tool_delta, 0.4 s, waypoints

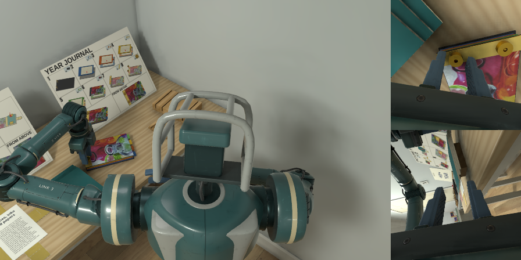R -146 1007 848, -99 17 -2, 17 98 6, 34. L -384 1027 954, 0 100 0, 10 0 99, 31. Base. Camera 1071, 0 68 73, 100 0 0

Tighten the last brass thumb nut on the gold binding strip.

R500500500501500501500 L501500500500500442500 B500500500
